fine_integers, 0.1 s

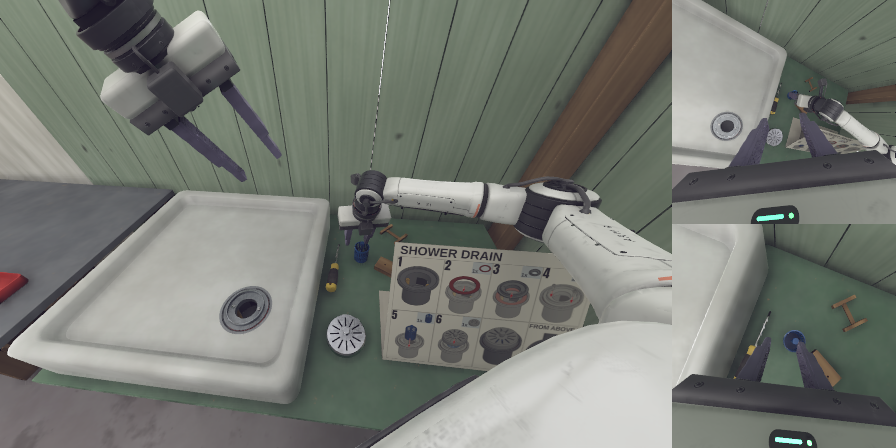R 565 -298 112, 31 -10 -95, -31 -95 0, 48. L 507 -57 455, 19 -45 -87, -7 -89 44, 58. Base. Head -25 42. Camera 146 -35 621, 68 -31 -67, -42 -91 0
56450,-29793,11235,30143,-4746,5068,4823,50708,-5730,45495,26642,-350,2832,5794,0,0,0,-4285,7337

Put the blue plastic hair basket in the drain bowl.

56068,-30518,12117,30083,-4049,5716,4823,50721,-5723,45487,26649,-346,2839,5794,-4,-5,-5,-4256,7328
